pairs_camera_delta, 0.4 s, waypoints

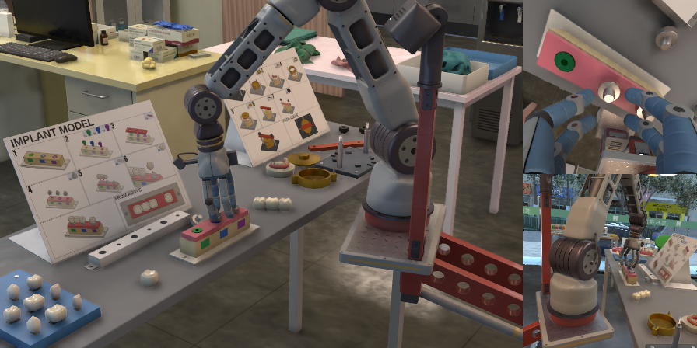R -88 79 1790, 16 92 36, 6 -37 93, 35, tips 18 -26 147, 18 26 146, -18 25 146, -18 -25 146. Base. Camera 826, 0 -93 -37

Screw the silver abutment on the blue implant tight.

position x=-7 y=-5 z=+13 rotation rx=-0.6 ry=-49.3 rz=-19.3 grip=-1 thumb thumb_x=+0 thumb_y=+0 thumb_z=+0 index index_x=+0 index_y=+0 index_z=+0 middle middle_x=+0 middle_y=+0 middle_z=+0 ring ring_x=+0 ring_y=+0 ring_z=+0 | base forward=+0 left=+0 turn_left=+0.0
